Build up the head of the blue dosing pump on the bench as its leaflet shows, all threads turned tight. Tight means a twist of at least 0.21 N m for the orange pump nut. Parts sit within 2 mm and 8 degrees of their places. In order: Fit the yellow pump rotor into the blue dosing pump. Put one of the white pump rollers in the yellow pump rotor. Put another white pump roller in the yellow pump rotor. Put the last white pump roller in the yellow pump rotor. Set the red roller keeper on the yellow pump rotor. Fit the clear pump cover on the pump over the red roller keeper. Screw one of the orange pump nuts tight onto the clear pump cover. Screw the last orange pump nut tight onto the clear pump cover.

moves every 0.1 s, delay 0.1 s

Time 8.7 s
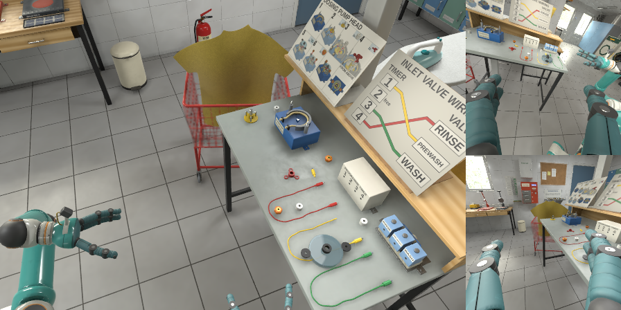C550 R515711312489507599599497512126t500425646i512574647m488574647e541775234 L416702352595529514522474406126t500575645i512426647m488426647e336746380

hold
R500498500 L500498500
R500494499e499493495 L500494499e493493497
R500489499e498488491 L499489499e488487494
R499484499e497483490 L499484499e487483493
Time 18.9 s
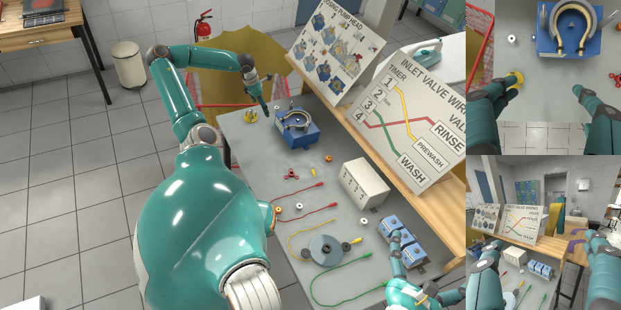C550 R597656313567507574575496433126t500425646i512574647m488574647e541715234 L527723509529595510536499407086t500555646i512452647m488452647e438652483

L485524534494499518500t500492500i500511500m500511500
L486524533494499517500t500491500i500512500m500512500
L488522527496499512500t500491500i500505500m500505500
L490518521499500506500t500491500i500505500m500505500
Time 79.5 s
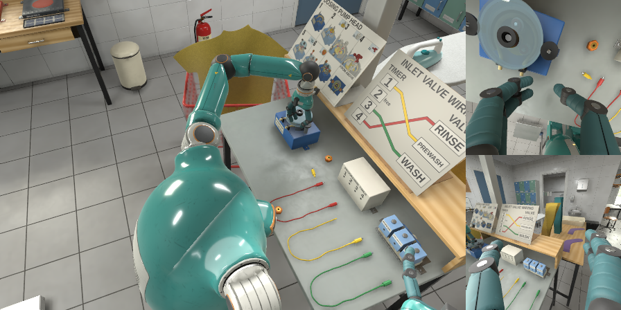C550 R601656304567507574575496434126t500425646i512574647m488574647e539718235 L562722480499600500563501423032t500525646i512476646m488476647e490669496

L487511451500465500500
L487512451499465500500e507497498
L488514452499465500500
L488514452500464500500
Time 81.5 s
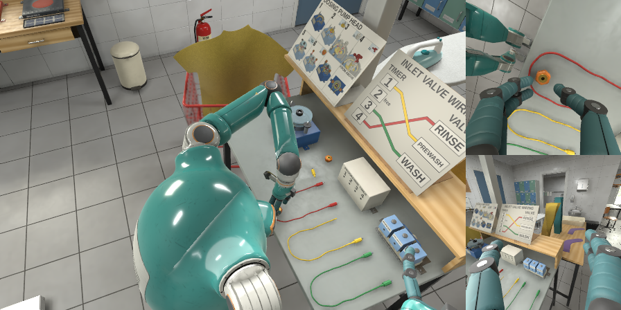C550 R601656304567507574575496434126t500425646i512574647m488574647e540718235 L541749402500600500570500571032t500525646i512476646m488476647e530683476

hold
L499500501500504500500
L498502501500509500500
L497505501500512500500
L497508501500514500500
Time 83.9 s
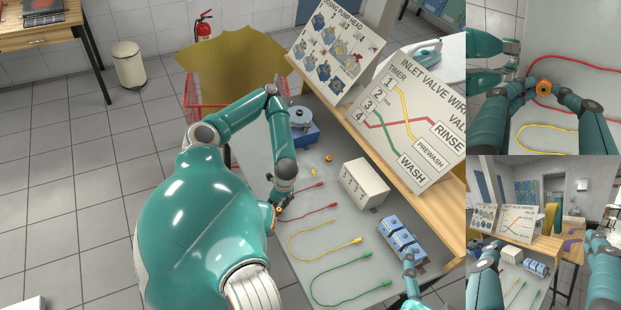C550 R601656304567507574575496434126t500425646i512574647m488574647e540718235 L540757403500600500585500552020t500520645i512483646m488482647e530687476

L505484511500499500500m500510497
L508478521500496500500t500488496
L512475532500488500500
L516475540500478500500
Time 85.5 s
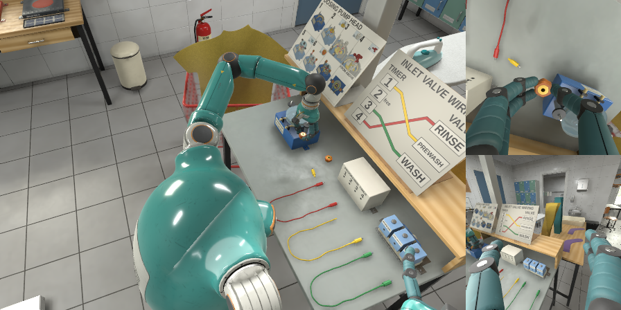C550 R601656304567507574575496434126t500425646i512574647m488574647e540718235 L567723470500600499428500569018t500519645i512484646m488483647e496665493

L515494537501483500500
L511497527501492500500
L507500517
L504502510
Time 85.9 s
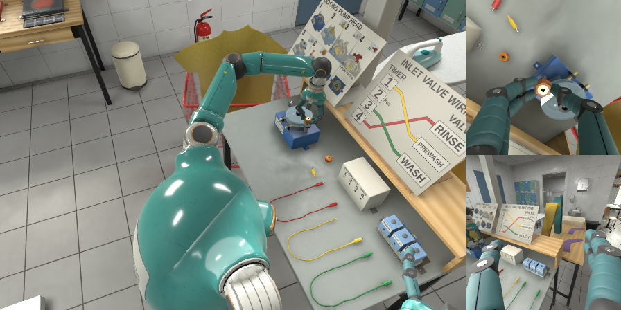C550 R601656304567507574575496434126t500425646i512574647m488574647e540718235 L574720486499600499411500545018t500519645i512484646m488483647e500666492

L502503504
L501503501500500499500
hold
hold
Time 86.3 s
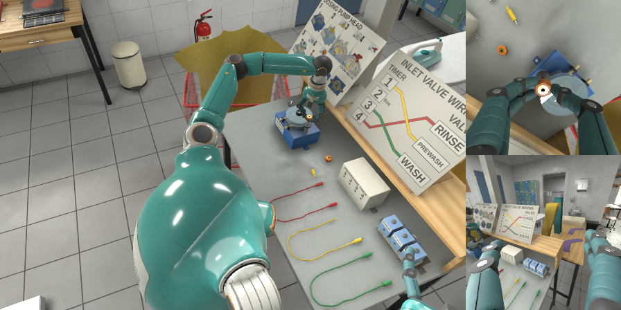C550 R601656304567507574575496434126t500425646i512574647m488574647e540718235 L575721489500600500411500545018t500519645i512484646m488483647e500667492

hold
L500503500
L501506500
L501509500
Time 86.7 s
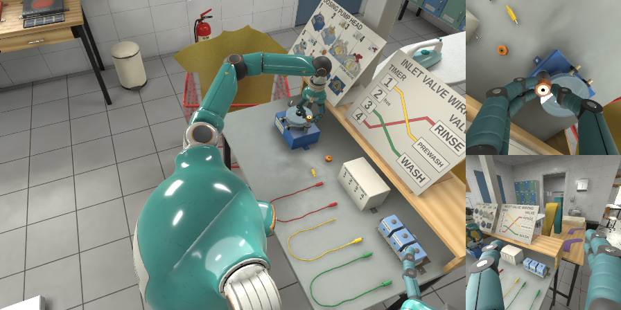C550 R601656304567507574575496434126t500425646i512574647m488574647e540718235 L575722489500600500411500545018t500519645i512484646m488483647e500667492

L500511500
L500509500
L500506500
L501503499
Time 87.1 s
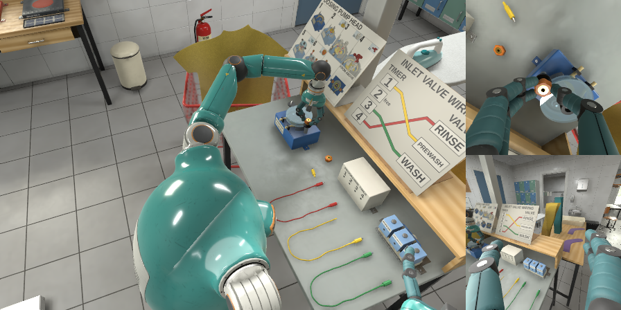C550 R601656304567507574575496434126t500425646i512574647m488574647e540718235 L575726489500600500411500545018t500519645i512485646m488483647e500669493

L501503500
hold
Lt500487495i500507498
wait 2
L501503499500508500500t500482492i500512496m500514494
L501503499500517500500t500480491i500513496m500516494
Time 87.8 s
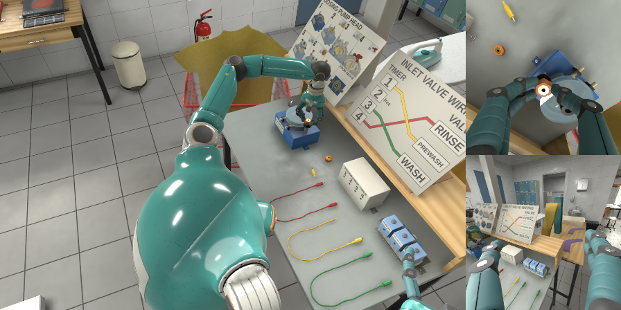C550 R601656304567507574575496434126t500425646i512574647m488574647e540718235 L575726489500600500411500546018t500519645i512485646m488483646e500669493

L501503499500528501500t500479491
L501502499500538501500
L501502499499546500500
L501503499499550500500e500500500
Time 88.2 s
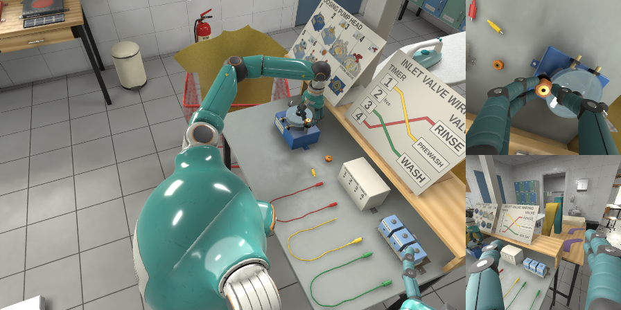C550 R601656304567507574575496434126t500425646i512574647m488574647e540718235 L575726489500600500435500576017t500519645i512486646m488484646e500669493

L501503499500552500500
L501502499500552500500
L501503499499552500500
L501503498499552501500
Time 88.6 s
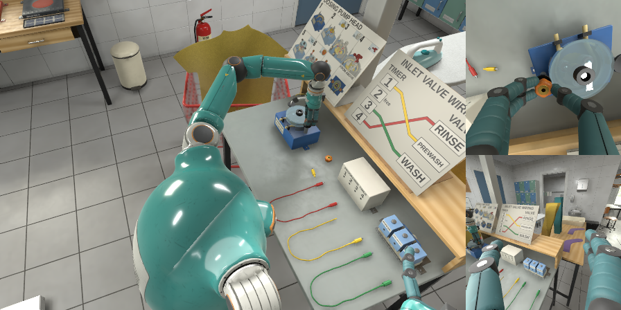C550 R601656304567507574575496434126t500425646i512574647m488574647e540718235 L575726489500600500504500600017t500519645i512485646m488484646e500670493

L501503498500552500500
L501503498500553500500
L500503498500553500500
L500503498499552500500e500500500
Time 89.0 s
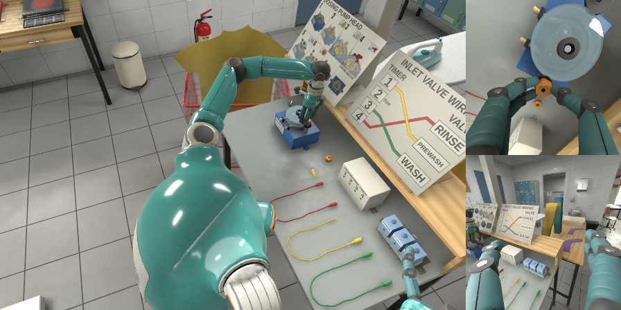C550 R601656304567507574575496434126t500425646i512574647m488574647e540718235 L575726489500600500573500568017t500519645i512485646m488484646e500671493

L500503498499552501500
L500503498500552501500
L500503498500552500500
L499503498499553500500
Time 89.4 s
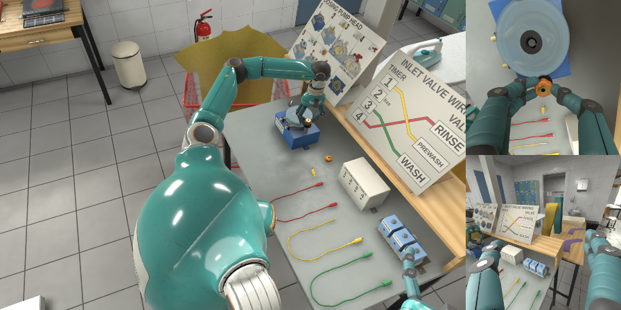C550 R601656304567507574575496434126t500425646i512574647m488574647e540718235 L575727489500600500600500498017t500518645i512485646m488484646e500671493

L499503499499553500500
L499503499500552501500
L499503499500552501500
L499503499499552500500e501499500
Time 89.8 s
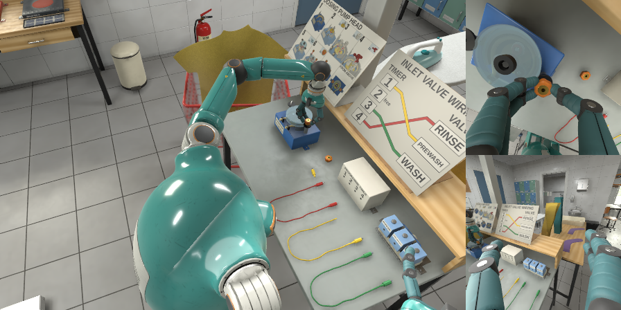C550 R601656304567507574575496434126t500425646i512574647m488574647e539718235 L575727489500600500570500428017t500518645i512485646m488483646e500672493

L499503500499552500500
L499503500500552500500
L500503500500552501500
L500503500499552501500
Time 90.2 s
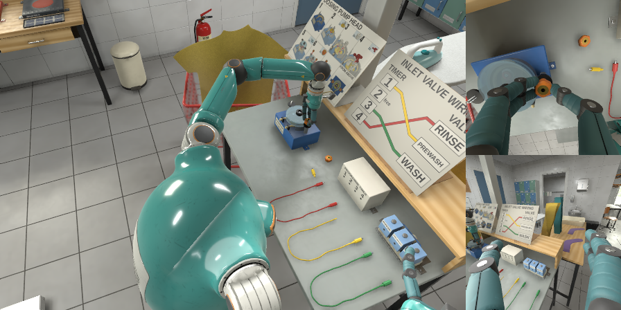C550 R601656304567507574575496434126t500425646i512574647m488574647e539718235 L575727489501600500500500400017t500518645i512485646m488483646e500673493

L500503500499552500500
L500503500500552500500
L500503500500552501500
L501503500500551501500
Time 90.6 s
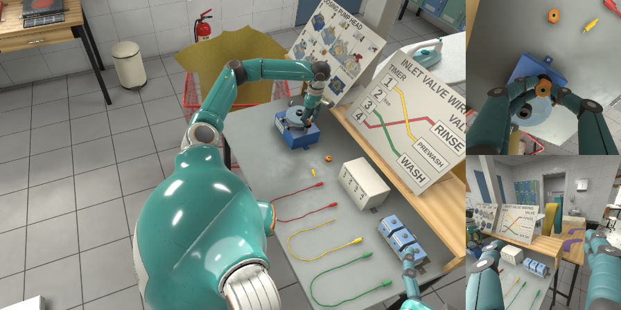C550 R601656304567507574575496434126t500425646i512574647m488574647e539718235 L575727489500600500423500436017t500518645i512485646m488483646e500674493

L501503500499542500500
L501503500499531500500
L501503500500518500500
hold
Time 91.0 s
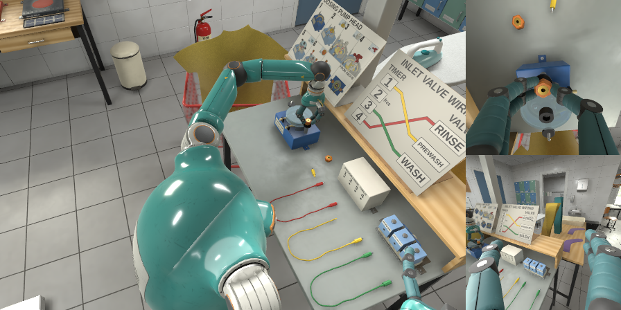C550 R601656304567507574575496434126t500425646i512574647m488574647e539718235 L575727489500600500401500486017t500518645i512485646m488483646e500675494

hold
L501503500500499501500t500484494i500510497m500512496
L501503500500497501500t500495498i500503499m500504499e502497499
L501503500499496500500t500501500i500499500m500499500
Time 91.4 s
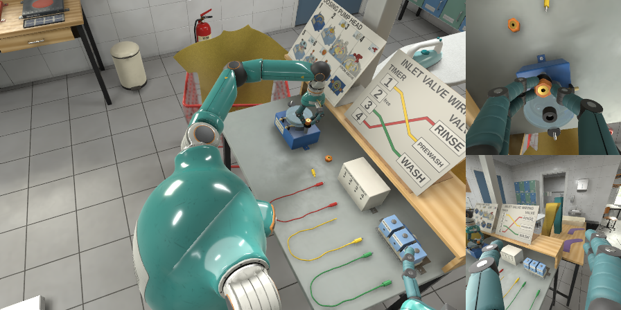C550 R601656304567507574575496434126t500425646i512574647m488574647e539718235 L575727489500600500401500488017t500518645i512485646m488483646e501675494

L501503500499493500500t500502500i500498500m500498500
L500503500500485500500t500502500i500496500m500496500
L500502501501476500500t500503500i500495500m500496500
L500500501500463500500t500506500i500491500m500494500
